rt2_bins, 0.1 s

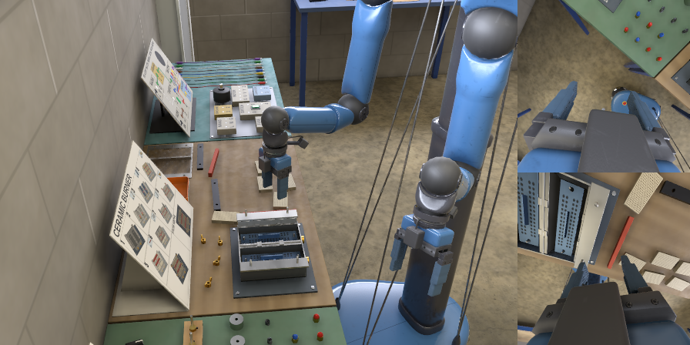R 433 -111 956, 1 1 -100, 20 -98 -1, 62. L 349 416 1051, 23 18 -96, 18 -97 -14, 94. Base. Camera 932 1017 1841, -31 -77 -56, -92 38 -2

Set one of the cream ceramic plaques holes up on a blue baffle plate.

0 117 111 126 128 128 151 86 128 128 128 128 128 128 0 128 128 128
